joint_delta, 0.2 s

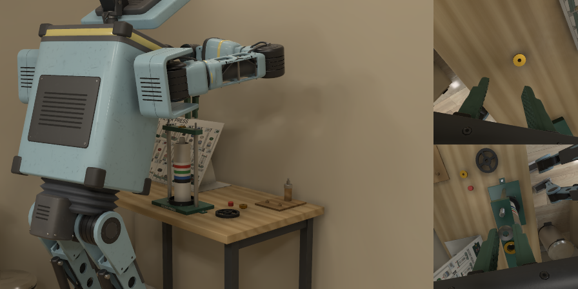R joints 118 32 -87 123 102 -92 16, 352 -94 336, 0 1 -100, -97 25 0, 21. L joints 106 50 -113 105 -97 67 88, 451 269 125, 0 -1 -100, 51 -86 1, 49. Torso joints 472. Base. Camera -1302 -1256 570, 83 53 -16, 54 -84 0

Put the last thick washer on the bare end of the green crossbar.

R498520501516500499497480 L500500500500500500501500 B500500500
